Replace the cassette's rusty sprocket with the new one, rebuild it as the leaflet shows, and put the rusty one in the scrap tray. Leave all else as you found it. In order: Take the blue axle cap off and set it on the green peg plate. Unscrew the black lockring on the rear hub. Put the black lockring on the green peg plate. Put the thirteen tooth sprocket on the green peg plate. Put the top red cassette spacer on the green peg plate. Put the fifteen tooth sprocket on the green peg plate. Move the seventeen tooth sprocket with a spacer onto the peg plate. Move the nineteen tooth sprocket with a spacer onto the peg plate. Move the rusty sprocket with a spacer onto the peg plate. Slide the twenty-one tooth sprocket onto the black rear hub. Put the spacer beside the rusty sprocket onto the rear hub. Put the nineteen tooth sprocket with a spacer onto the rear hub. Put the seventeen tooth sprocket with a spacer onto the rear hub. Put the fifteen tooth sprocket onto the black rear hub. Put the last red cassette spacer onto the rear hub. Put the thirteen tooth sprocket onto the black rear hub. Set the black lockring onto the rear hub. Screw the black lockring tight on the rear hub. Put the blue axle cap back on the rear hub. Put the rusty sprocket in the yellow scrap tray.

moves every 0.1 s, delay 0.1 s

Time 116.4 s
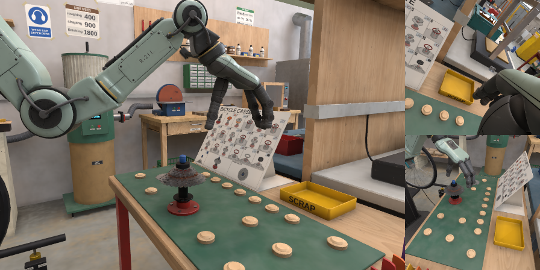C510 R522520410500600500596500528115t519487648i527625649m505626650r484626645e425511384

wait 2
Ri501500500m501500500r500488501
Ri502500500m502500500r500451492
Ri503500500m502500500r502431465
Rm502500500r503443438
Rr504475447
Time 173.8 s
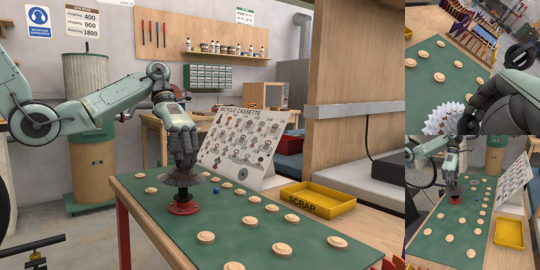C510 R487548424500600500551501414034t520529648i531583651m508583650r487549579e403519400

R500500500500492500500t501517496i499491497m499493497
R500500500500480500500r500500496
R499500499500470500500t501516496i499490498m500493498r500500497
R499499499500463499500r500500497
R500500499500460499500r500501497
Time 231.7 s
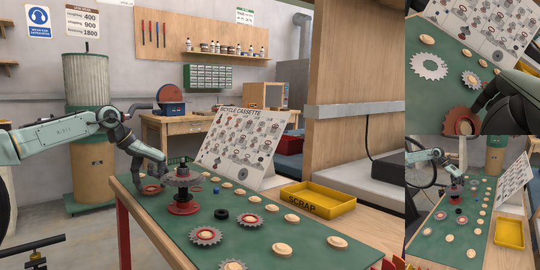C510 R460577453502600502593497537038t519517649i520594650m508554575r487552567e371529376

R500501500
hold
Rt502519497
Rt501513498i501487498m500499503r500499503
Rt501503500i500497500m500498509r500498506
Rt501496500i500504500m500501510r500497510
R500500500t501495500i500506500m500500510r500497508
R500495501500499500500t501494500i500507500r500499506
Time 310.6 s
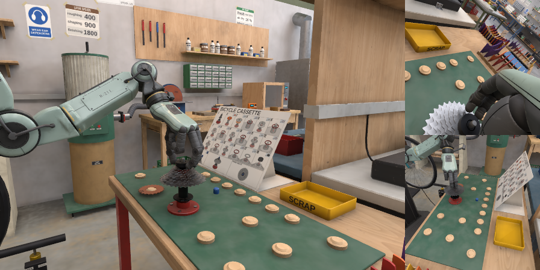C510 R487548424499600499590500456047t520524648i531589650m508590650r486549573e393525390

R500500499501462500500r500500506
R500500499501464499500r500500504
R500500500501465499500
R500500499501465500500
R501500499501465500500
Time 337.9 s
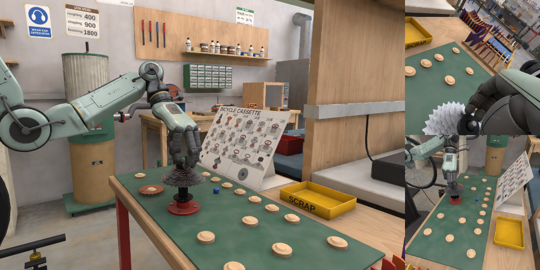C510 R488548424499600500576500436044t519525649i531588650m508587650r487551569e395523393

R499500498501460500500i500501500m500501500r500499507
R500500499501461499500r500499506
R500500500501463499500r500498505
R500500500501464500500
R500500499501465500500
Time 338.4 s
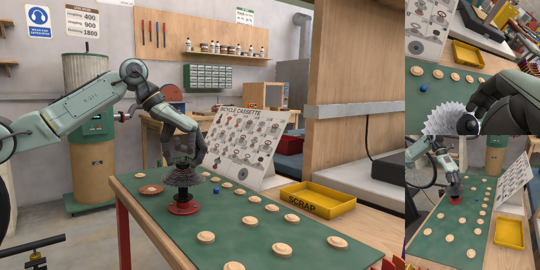C510 R487548424500600500600500505048t519523649i531590650m508590650r487549579e388527383

R500501499501466500500
R500500499501466500500
R501500499501466500500
R501500500500466500500
R501500500500463500500
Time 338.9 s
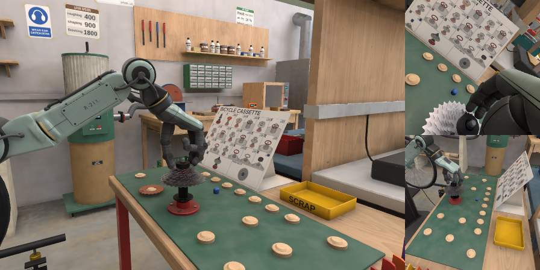C510 R488548423500600500575500566048t519523649i531590650m508589650r487548580e393526380

R501500499501461501500
R501500499501460501500
R501500500500458501500
R501500500500457501500
R501499500500459501500
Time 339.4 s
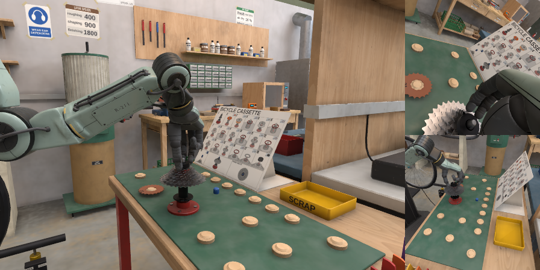C510 R488549423501600500508500600048t519523649i531590650m508589650r487548580e413519380

R500499500500468501500
R500499501500479501500t500502500i500497500m500498500
R499499500500489501500t500505500i500493500m500495500
Rt500508500m500495500
R500500500t500504500i500493500m500495500
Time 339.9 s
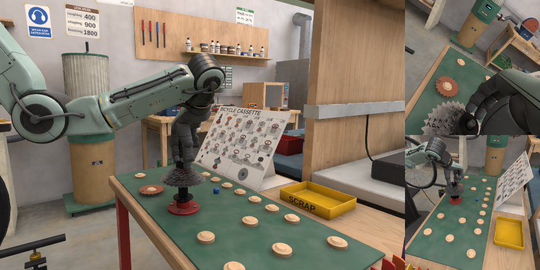C510 R488548423500600501464499593041t519526649i531585650m508586650r487548580e422513382

R500501500499500500500t500504500i500495500m500495500
Rt500504500i500498499m500495500
Rt500499500i500496499m500499499
R501500499500501500500t501509498i499492498m500495498r500500498
R500500499500508500500t502518495i498488497m500491496r500500496
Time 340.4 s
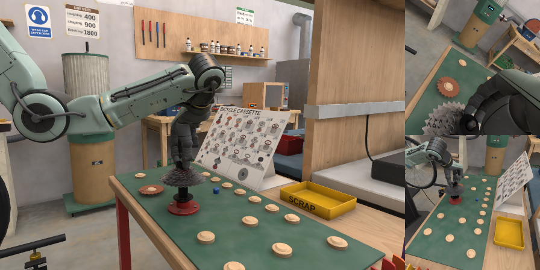C510 R488548424500600500464500593034t519529649i531582650m508583650r487548580e422513383

R500500499500516500500t502521495i498487497m499489497
R500500499500528500500t502519495m499491497r500500496
R500500499500539500500t502518495r500500497
R500500499500543500500t502516496i498488497m500492497r500500497
R500500499500543499500t502515496i498489497r500501497
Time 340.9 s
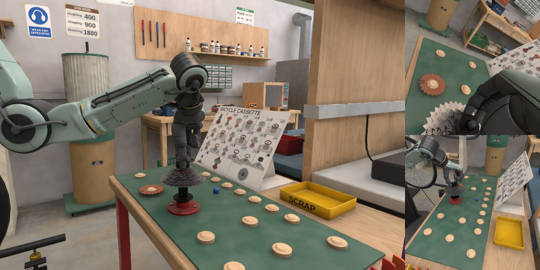C510 R488548423499600500513500599031t519532648i531581650m508581650r487548574e408521380

R499500499500541499500t502514497m500493498r500501497
R499500499500539499500t502513497i498490498m500494498r500501497
R499500500500537499500r500501497
R499500500500536499500r500501498
R499500500499535500500t502513497r500502498
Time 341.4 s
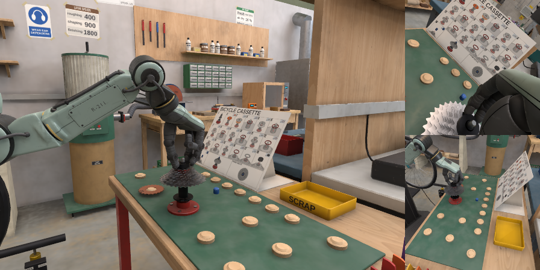C510 R488548424500600501578500562031t519531648i531581650m508581650r487550569e390526380

R500500500499535500500t502512497
R500500500499535500500i499491497m500494498
R499500500499535500500i499491498m500495499
R499500500500534499500
R499500500500535500500
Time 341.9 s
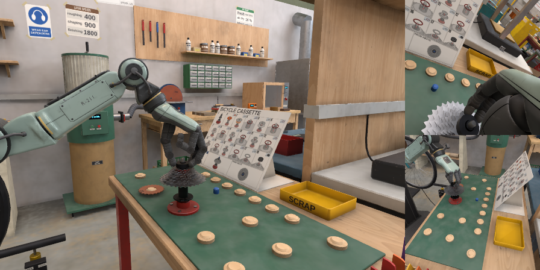C510 R488548424500600500600500499031t519531648i532581650m508581650r487552567e388527384

R500500501499537501500
R500500501499539501500
R500500501499541500500
R500500501500541500500t502512498m500495498
R500500501500532501500
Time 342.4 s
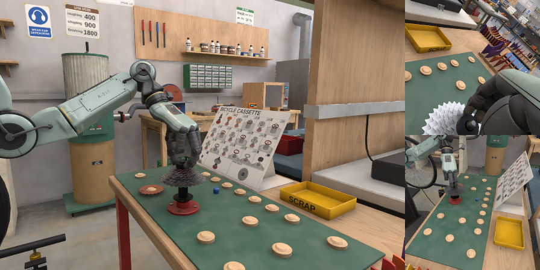C510 R487548424501600500572500431031t519531648i532581651m508581650r487552567e399522396

R500500501499521501500t502509498i499494498m500496498
R500500500500510501500t501503500i499498500m500499500
Rt500500499i500501500m500500501
R500500500500498501500t500499500m500501500
R500500500500495500500i500501500
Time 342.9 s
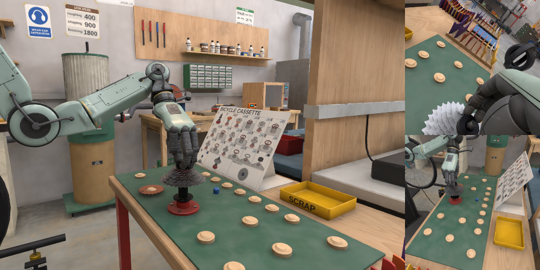C510 R487548424500600500551500414034t519529648i532582651m508582650r487552567e403519399

R500500500500489500500t500499500m500501500
R500500500500483500500t500497500i500503500m500503500
R500500500500472500500t500493500i500508499m500507500r500499503
R499501499500462500500i499508499m500507499r500499506
R499500499501460500500t501497500i499504500m500504500r500499506
